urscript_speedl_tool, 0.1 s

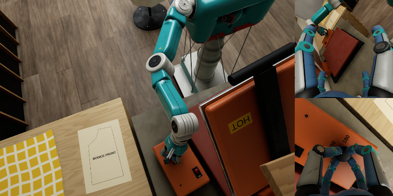R 6 851 111, -20 93 -31, -29 25 92, 21, tips 0 -15 120, 16 0 120, 0 20 122, -22 0 123. L 524 591 507, -82 52 -23, -20 12 97, 126, tips 0 73 123, 73 0 123, 0 -73 123, -73 0 123. Camera 1838, -10 92 39, 99 11 0

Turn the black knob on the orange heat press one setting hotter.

speedl(in_tool([0.000, 0.000, 0.000, 0.00, 0.00, 0.00]), a=5) # right
rq_move(242) # right
set_thumb([0.000, 0.000, 0.000]) # right
set_index([0.000, 0.000, 0.000]) # right
set_middle([0.000, 0.000, 0.000]) # right
set_ring([0.000, 0.000, 0.000]) # right
speedl(in_tool([0.000, 0.000, 0.000, 0.00, 0.00, 0.00]), a=5) # left
rq_move(0) # left
set_thumb([0.000, 0.000, 0.000]) # left
set_index([0.000, 0.000, 0.000]) # left
set_middle([0.000, 0.000, 0.000]) # left
set_ring([0.000, 0.000, 0.000]) # left
